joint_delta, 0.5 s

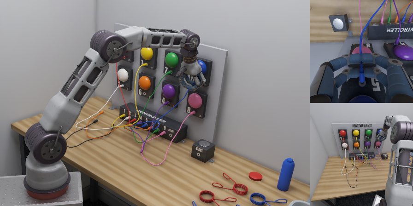R joints 70 30 66 6 66 -108, 579 -651 309, 19 -26 -95, 80 60 0, 0, tips 18 -5 129, 18 5 129, -18 11 128, -18 -10 128. Torso joints 301. Base. Camera -925 -73 893, 89 -24 -39, -23 -97 8

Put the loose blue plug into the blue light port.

R497517447498534506500t500518484i500471475m500471477r500529478 B500500500
